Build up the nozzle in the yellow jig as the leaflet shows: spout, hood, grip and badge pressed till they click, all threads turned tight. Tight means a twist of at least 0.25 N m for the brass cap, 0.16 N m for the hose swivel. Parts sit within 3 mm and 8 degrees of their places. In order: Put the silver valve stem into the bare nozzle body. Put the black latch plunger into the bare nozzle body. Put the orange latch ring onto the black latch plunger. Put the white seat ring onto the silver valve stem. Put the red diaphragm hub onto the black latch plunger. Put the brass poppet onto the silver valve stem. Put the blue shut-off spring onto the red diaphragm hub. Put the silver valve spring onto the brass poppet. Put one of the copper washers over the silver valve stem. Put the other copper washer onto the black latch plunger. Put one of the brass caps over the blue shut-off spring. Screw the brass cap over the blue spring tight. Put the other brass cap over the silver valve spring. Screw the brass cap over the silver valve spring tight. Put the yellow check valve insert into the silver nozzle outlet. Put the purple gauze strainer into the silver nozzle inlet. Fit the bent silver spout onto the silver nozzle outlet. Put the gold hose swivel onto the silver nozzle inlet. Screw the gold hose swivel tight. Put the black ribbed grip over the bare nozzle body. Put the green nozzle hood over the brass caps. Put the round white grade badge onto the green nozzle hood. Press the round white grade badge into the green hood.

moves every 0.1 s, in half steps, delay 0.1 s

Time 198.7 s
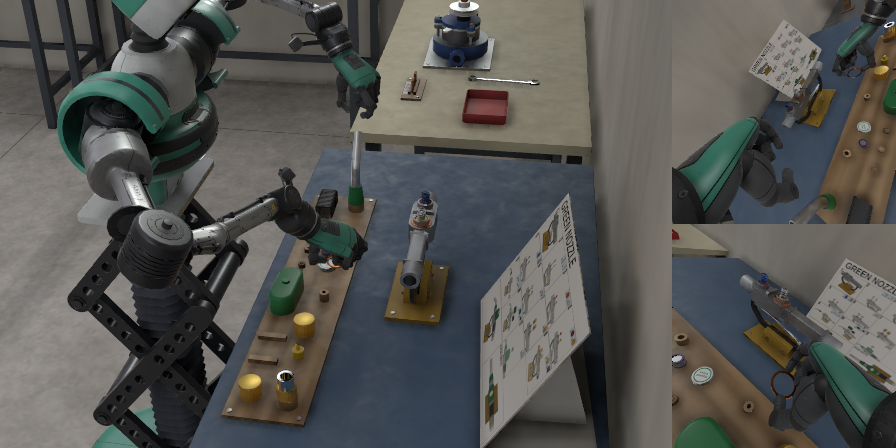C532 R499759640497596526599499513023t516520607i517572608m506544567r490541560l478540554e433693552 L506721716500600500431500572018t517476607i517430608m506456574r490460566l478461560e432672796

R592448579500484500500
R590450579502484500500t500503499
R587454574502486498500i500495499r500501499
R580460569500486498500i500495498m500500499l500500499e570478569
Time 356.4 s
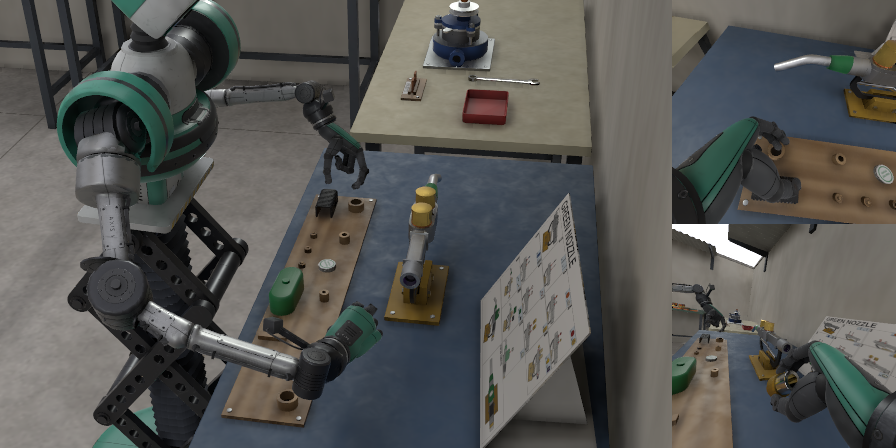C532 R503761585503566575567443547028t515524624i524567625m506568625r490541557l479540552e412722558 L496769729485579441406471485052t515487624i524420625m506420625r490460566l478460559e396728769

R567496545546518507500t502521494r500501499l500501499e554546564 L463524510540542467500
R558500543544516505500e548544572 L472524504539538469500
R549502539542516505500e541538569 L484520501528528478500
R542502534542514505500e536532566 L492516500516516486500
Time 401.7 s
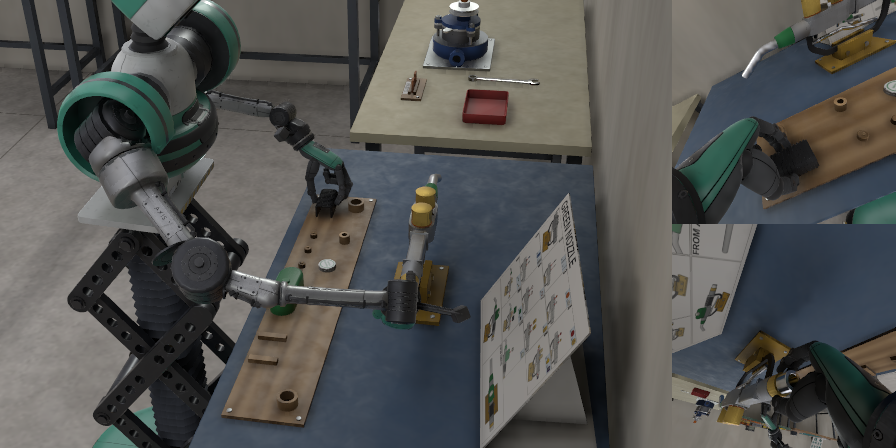C532 R528758609515502599482598501033t512524624i524571625m507573625r490543556l478542551e441719570 L488782733498597474401502517039t515481624i524427625m506426625r490460566l478460559e385720770

Rt502485500i499513500m500513500r500498506 Lt500501500i500500499m500504501
Rt501485500i499513500m500514500r500499505l501498506 Lt501493499i499504499m500502500
Rt501490500m500508500r500499503l500499504 Lt502476494i499512497m500508497r500500497l501500498
Ri500504500m500502500r500500502l500500503 Lt504461486i498519495m499515493
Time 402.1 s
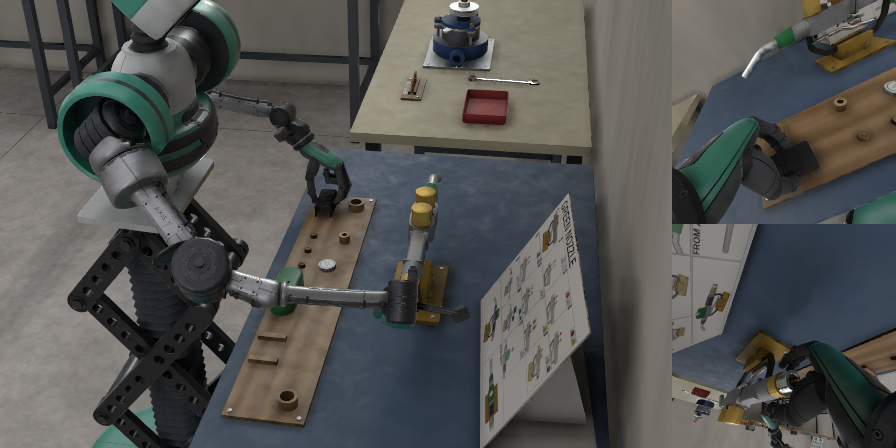C532 R528758609515502599482598501062t514509624i524585625m507587625r490541561l479540555e441719570 L488782733498597474401502517037t515481624i524429625m506429626r490460566l478460559e385720770

Rr500500502l500500502 Lt504458484i498521494m499518492r500500497l501499497
Rr500500502 Li497522493m499519492r500500497
Rr500500502 Li497523493r500500497l501500498
R498500490r500500502l500500501 L502490498r500500497l500500498
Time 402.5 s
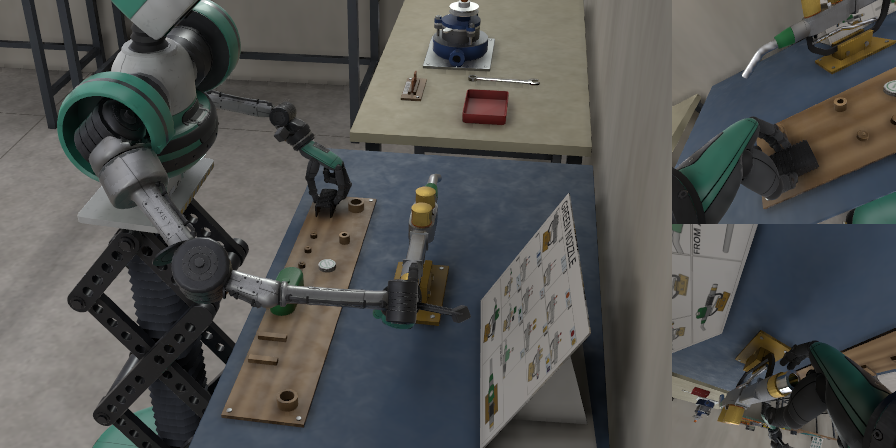C532 R528758609515501599482598501066t515506624i524587625m507587625r490541563l478540558e441719570 L488782733498597474401502517034t514478624i524430625m506429625r490460562l479460556e385720770

R494500473 L505474495i498522493r500500497l500500498
R490500455500498498500 L515458483
R489498447501494494500r500499501l501499501 L529450463r500499497l500499498
R482498455499480484500 L544446440500502500500
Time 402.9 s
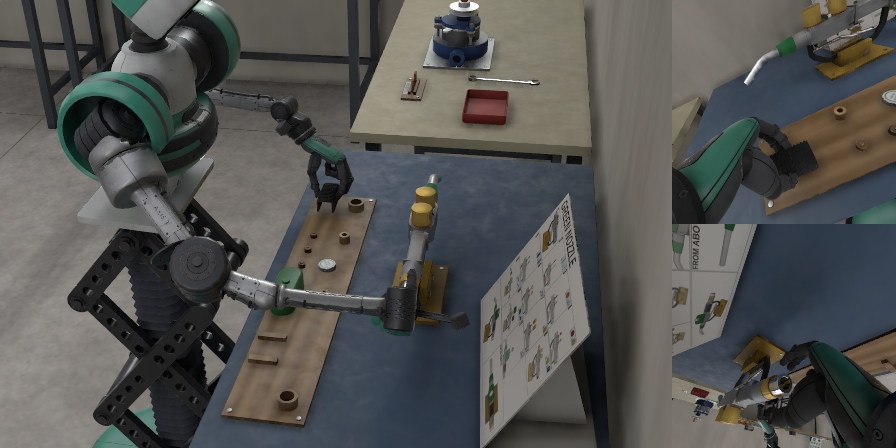C532 R527758603514501599483599501066t515506624i524587625m507587625r490541565l478540559e441718569 L490776730498597474401502517033t514478624i524430625m506429625r490460559l479460554e386720770

R473498469497460468500 L552444419
R466498483497448456500 L553444405t506459483r500499498l500499498
R458498495498442453500 L548446398
R454498506498440453500 L543446393
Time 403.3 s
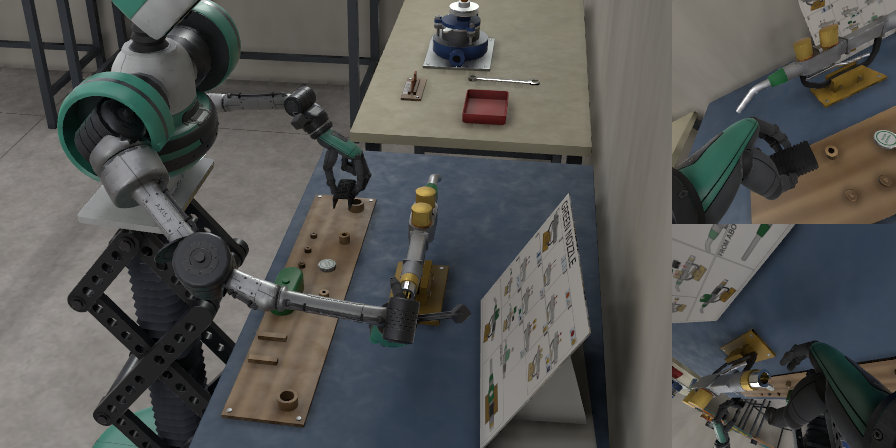C532 R520758597486503599507600498066t515506624i524587625m507587625r490540566l479539560e442716568 L500765713497597474402502518033t514478624i524430625m506429625r490458557l478458552e400730769

R454498514500440453500 L538446390r499498499
R453498520503440454500 L534446389
R454498526505440456500e488502492 L531448387498502500500
R453500530505440456500 L531450385
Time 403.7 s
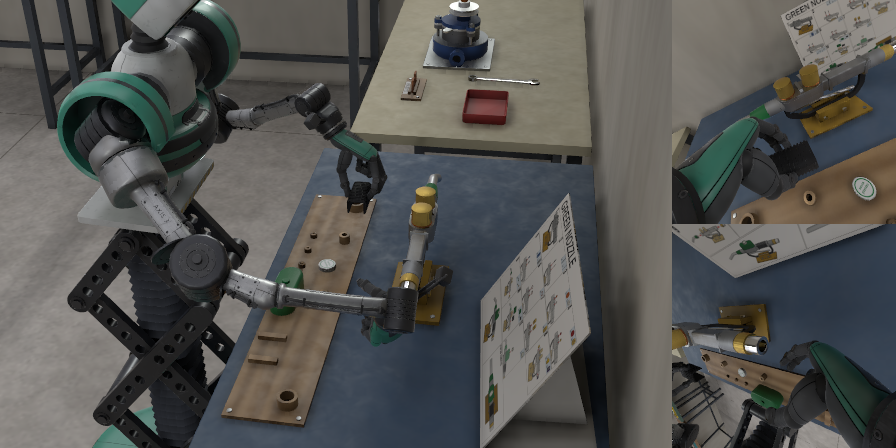C532 R509758600448513585538592509066t515506624i524587625m507587625r490540566l479539560e441716568 L508754690497597475402502518033t514478624i524430625m506429625r490457556l478458551e424741761

R454500534507440458500 L531454383
R455500540510438459500 L531456385
R456500544512438459500 L534460389
R457502546512438461500 L537468396500502500500
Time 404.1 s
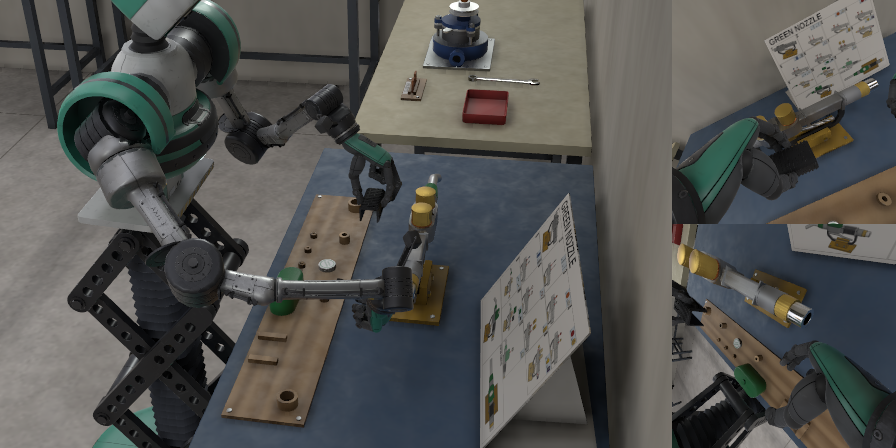C532 R498759606423529557555576535066t515506624i524587625m507587625r490540566l479539560e439718567 L514745667497597475402502519033t514478624i524430625m506429625r490457556l478458551e445746743

R457502548514438462500 L539476406e568480426
R459502548515436464500 L542482418e571466456
R459502549517436464500 L545490431e568460475
R460504551519436465500 L545498443e555464480
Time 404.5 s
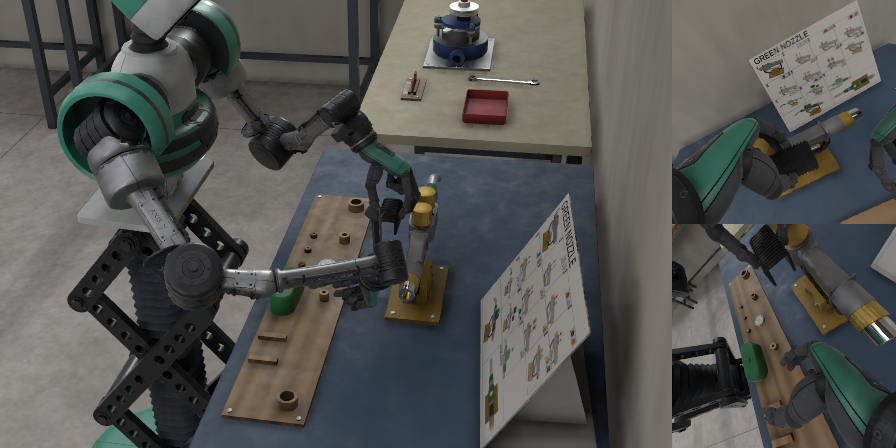C532 R489760614415548523550556566066t515506624i524587625m507587625r490540566l479539560e437720568 L522740648496597476402501520033t514478624i524430625m506429625r490457556l478458551e461741727

R460506551520436467500 L543506454e544470485
R461504549522438467500 L540512465498502498500e536472495
R463506549522436469500 L534518476e530474506
R463506549522436471500e510500508 L524520487e518482508
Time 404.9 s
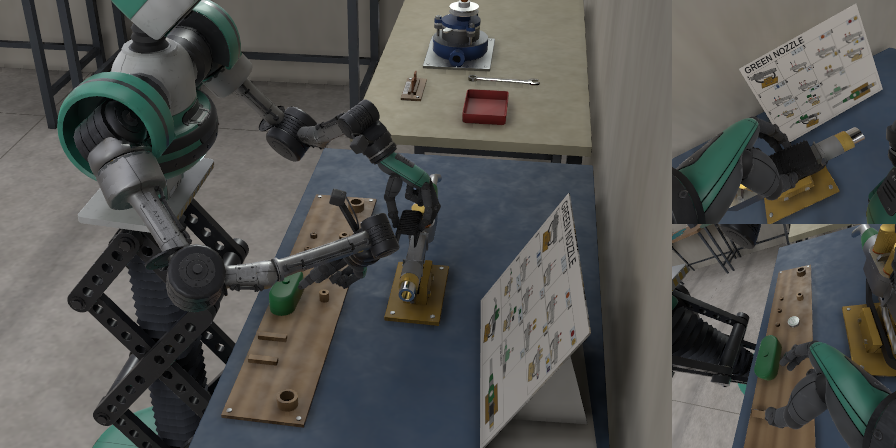C532 R481762624425566495525535590066t515506624i524587625m507587625r490540566l479539560e437723570 L531742638497597476402502520033t514478624i524430625m506429625r490457556l478458551e471734723

R465508546525436472500e513492503 L514518497e508494507
R466508544525436474500e512498508 L506514499
R468510542526436476500e510508516
R469510539528436476500e508508517
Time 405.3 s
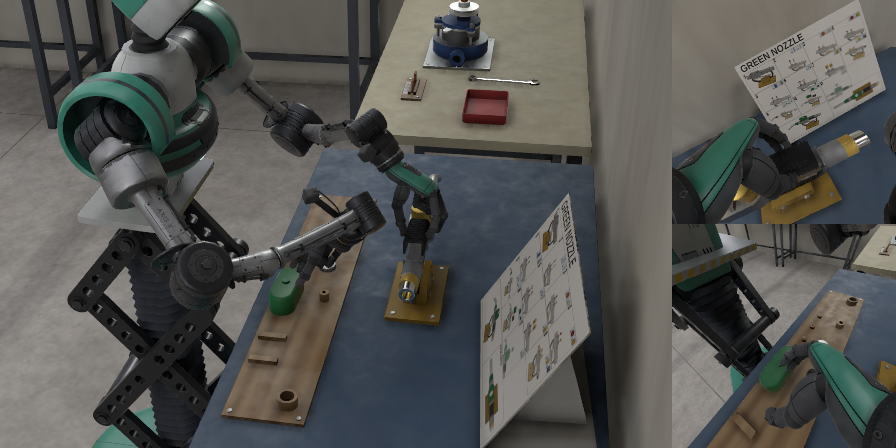C532 R475764633447582477485518597066t515506624i524587625m507587625r490540566l479539560e439723572 L534746637497597475402502520033t514478624i524430625m506429625r490457556l478458551e474732724

R473512534530436477500e514494507
R474512532528434480500e516492507
R477512527529434482500e513500512
R481514525531434483500e509502512
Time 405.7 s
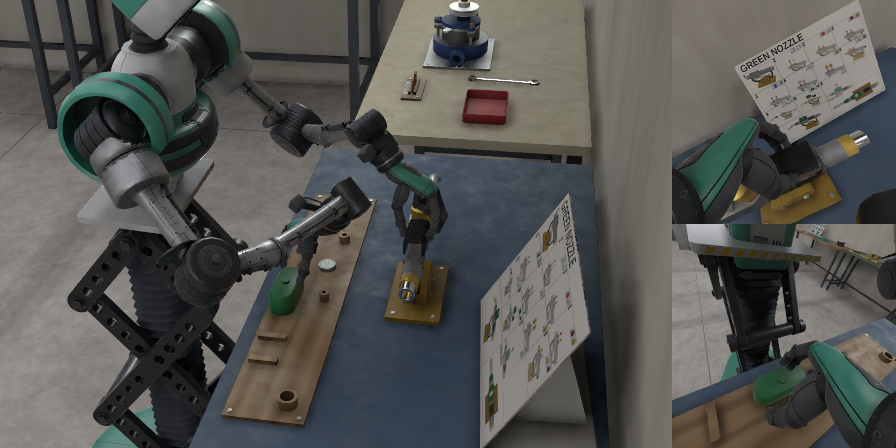C532 R470767640473593476443505582066t515506624i524587625m507587625r490540566l479539560e442723574 L534746637497597475402502520033t514478624i524430625m506429625r490457556l478458551e474732724

R484514520532434485500e513490503
R486514513532434485500e515486501
R489514508532434487500
R493512504529444490500
